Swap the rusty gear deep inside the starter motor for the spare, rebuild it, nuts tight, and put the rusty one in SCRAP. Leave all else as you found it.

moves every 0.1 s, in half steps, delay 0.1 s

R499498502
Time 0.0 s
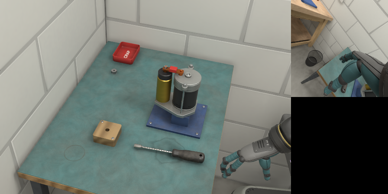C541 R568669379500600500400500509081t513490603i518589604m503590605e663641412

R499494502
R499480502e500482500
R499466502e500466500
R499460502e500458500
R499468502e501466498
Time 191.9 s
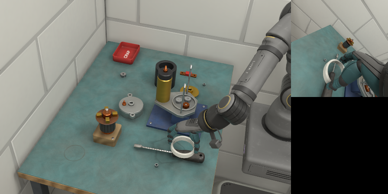C541 R539701425498600501410497544068t513499605i518579606m504579605e612614466

R495606440499486502500
R498584465
R499558485499496502500
R500532496
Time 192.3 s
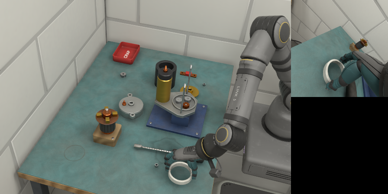C541 R538717415497600501407497538068t513499605i518579606m504579605e594623465

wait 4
R499500502
hold
hold
Rt502515501i498490500
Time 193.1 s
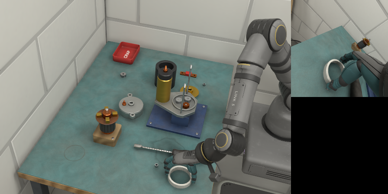C541 R538719414496600500407497537068t512498605i517579606m504579605e591625463

Rt501509501i499494500m500497500
Rt500502500i500499500m500499500
Rt500499500i501501500m500501500
Rt500499500i501502500m500502500
Rt500498500m500502500
Rt500498500i500503500m500503500
Rt500494499i500506500m500507500
Rt500495499i500506499m500507500
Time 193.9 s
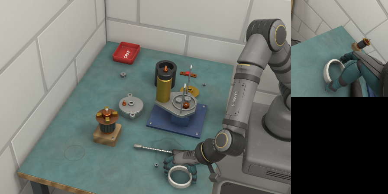C541 R538719414496600501407496537074t512495604i518582605m503582605e591625463

hold
hold
Ri499501500
hold
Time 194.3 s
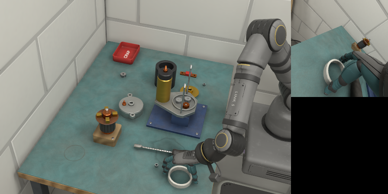C541 R538719414496600501407496537081t512490603i518587604m503589605e591625463

hold
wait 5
R499494502
R499478502
R499466502
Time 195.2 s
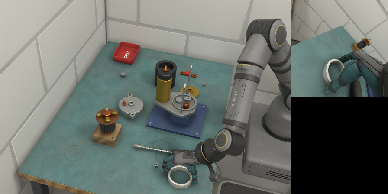C541 R538719415496600501407496537081t512490603i517588605m503589605e591625463

R501470503
hold
hold
hold
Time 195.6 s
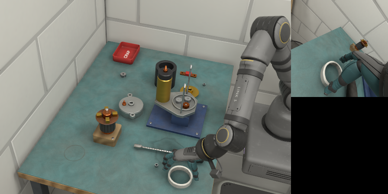C541 R538715415496600501407496537081t512490603i517588605m503589605e594623464

R499498502
hold
R500490506500498500500t501508501i500496501m500495500
R503466516500496500500t501514501i500490501m500490500
R504440536498492499500t500515501i500488500m500488500
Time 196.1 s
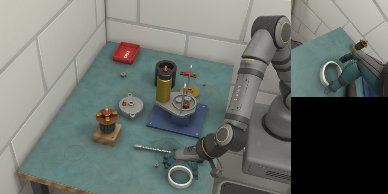C541 R538714415496600501407496537079t513494604i517586605m503586605e594623464

R508414565498484499500t500512500i500490500m500488500
R511404590499478497500t500511500i500490500m500488500
R515408602501476496500t500513500i500489500m500488500
R514414604503476497500t500507500i500490500m500488500e691474424
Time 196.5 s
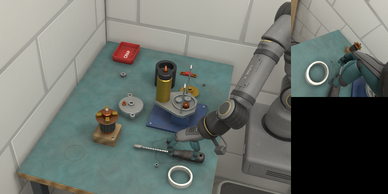C541 R539702424498600499404498529049t513510605i517572606m503571605e609615467

R510410604502474501500t500504500i500490500m500490500
R507398605499472502500t500503500i500494500m500495500
R510388609497470503500t500503500i500495500m500496500
R513388612497470501500t500504500m500498500
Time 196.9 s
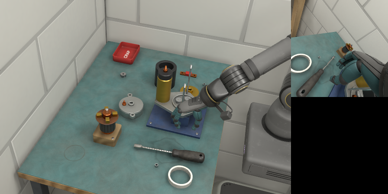C541 R541688441499600501401499516032t513516605i517561606m503561605e636612458

R515392614498470499500t500503499i500496499
R514400616501470498500t500502500i501500500
R515422619501470498500
R515450619501470498500
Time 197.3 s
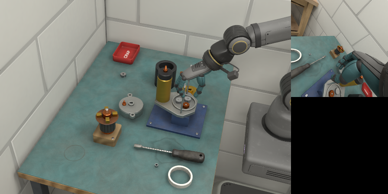C541 R543672458499600500400499500026t513520604i518558605m503559605e647613462

R513488607501472498500
R510520592501476498500
R506564562
R504600536
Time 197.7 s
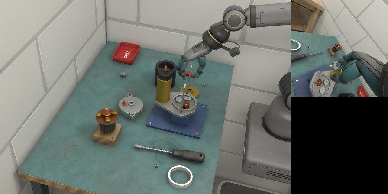C541 R546669474500600499401499485027t513520605i518559606m503559605e648613467

R501628515
R500640504
R501626503
R501602503
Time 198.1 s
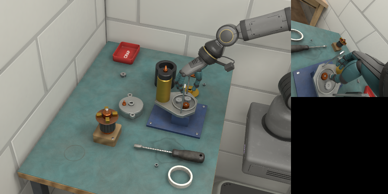C541 R546688477500600499401500483027t513520605i518559606m503559605e643612469

R501566503
hold
hold
hold
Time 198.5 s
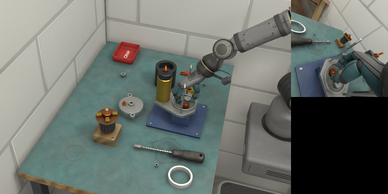C541 R546699477500600500401500484027t513520605i518559606m503559605e637612471

hold
hold
R500514500
R501526498
R501528498501500498500
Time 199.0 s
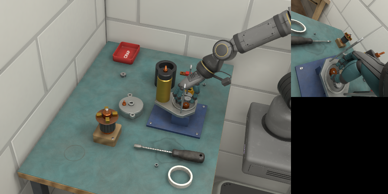C541 R546700477500600500401500483027t513520605i518559606m503559605e636611471

hold
hold
R499502502
R499500502i499500500
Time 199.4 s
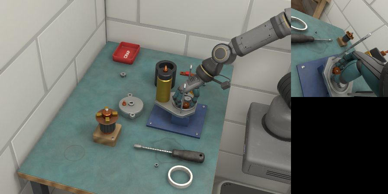C541 R546703477501600500401501483027t513520605i518559606m503559605e634611471

hold
Rt500503500i500496500m500497500
Rt500506500i500494500m500495500
Ri500494500m500495500
Rt500505500i500494500m500495500
Rt500502499i500497499m500499499
Rt500508498i500494498m500498499
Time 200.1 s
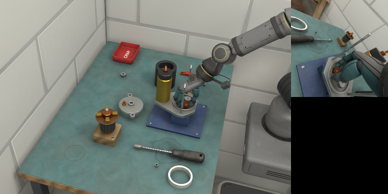C541 R546703477500600500401500483020t513523605i518555606m503555606e634611471

Rt501514496i500492497m500497498
Rt501516495i499491497
Rt501511497i499494498
Ri499493498
